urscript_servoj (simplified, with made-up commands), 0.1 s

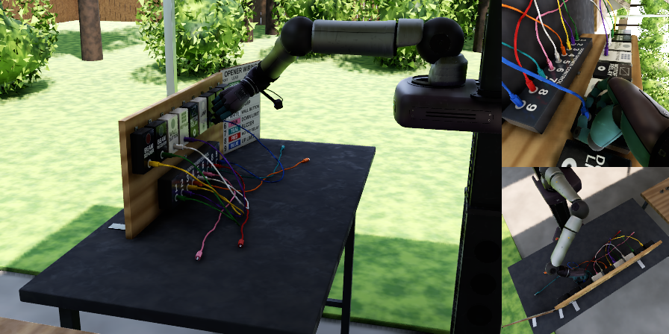R joints -1 89 -64 66 -48 -92 -2, 707 -155 181, 75 3 -66, -4 100 0, 8, tips 19 30 106, 19 62 107, 6 45 63, -10 44 56, -22 42 51. Torso joints 900. Base. Camera 82 1642 645, 26 -92 -31, -96 -27 0
servoj([-0.0250, 1.5614, -1.1151, 1.1455, -0.8366, -1.6125, -0.0349])
rq_move(234)
set_thumb([0.019, 0.030, 0.106])
set_index([0.019, 0.062, 0.107])
set_middle([0.006, 0.045, 0.063])
set_ring([-0.010, 0.044, 0.056])
set_little([-0.022, 0.042, 0.051])
set_torso([0.900])
set_base([0.000, 0.000, 0.0000])

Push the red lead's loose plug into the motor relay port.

servoj([-0.0609, 1.5174, -1.1305, 1.2430, -0.8571, -1.6562, -0.0496])
rq_move(233)
set_thumb([0.019, 0.031, 0.106])
set_index([0.018, 0.063, 0.107])
set_middle([0.006, 0.044, 0.069])
set_ring([-0.010, 0.041, 0.061])
set_little([-0.021, 0.040, 0.054])
